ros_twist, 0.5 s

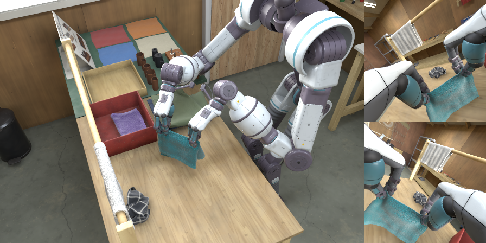R 637 40 189, 13 24 -96, 70 67 26, 0, tips 21 43 154, 30 64 155, 6 64 154. L 544 147 190, 27 6 -96, -80 -54 -26, 0, tips 19 -44 154, 28 -64 155, 6 -65 154. Base. Camera 868 1005 1221, -22 -67 -71, -94 35 -4

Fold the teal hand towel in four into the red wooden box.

right_twist: {linear: {x: -0.048, y: -0.164, z: 0.039}, angular: {x: 0.04, y: -0.04, z: -0.32}}
right_gripper: {position: 0.000}
right_thumb: {thumb_x: 0.000, thumb_y: 0.000, thumb_z: 0.000}
right_index: {index_x: 0.000, index_y: 0.000, index_z: 0.000}
right_middle: {middle_x: 0.000, middle_y: 0.000, middle_z: 0.000}
left_twist: {linear: {x: -0.008, y: -0.137, z: 0.039}, angular: {x: 0.04, y: -0.04, z: -0.32}}
left_gripper: {position: 0.000}
left_thumb: {thumb_x: 0.000, thumb_y: 0.000, thumb_z: 0.000}
left_index: {index_x: 0.000, index_y: 0.000, index_z: 0.000}
left_middle: {middle_x: 0.000, middle_y: 0.003, middle_z: 0.000}
cmd_vel: {linear: {x: 0.000, y: 0.000}, angular: {z: 0.000}}
